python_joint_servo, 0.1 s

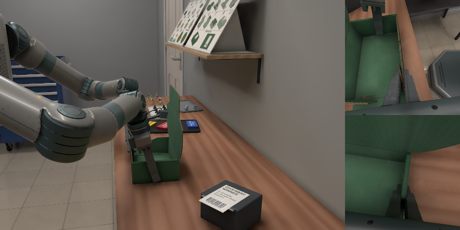R joints 67 22 -86 100 -127 84 70, 618 -34 820, 26 3 -97, 14 -99 1, 9. L joints 35 46 -46 116 -106 72 -30, 520 144 848, 9 -56 -82, -99 -15 -1, 10. Torso joints 733. Base. Camera 666 -987 1298, 1 96 -27, 100 -1 -1
right.servo_j([1.165, 0.375, -1.499, 1.748, -2.210, 1.472, 1.230])
right.gripper.move(0.009)
left.servo_j([0.609, 0.810, -0.809, 2.032, -1.845, 1.257, -0.527])
left.gripper.move(0.010)
torso.move(0.733)
base.move(0.000, 0.000, 0.000)

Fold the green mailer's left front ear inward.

right.servo_j([1.160, 0.371, -1.501, 1.742, -2.209, 1.466, 1.230])
right.gripper.move(0.000)
left.servo_j([0.605, 0.807, -0.810, 2.036, -1.842, 1.251, -0.534])
left.gripper.move(0.000)
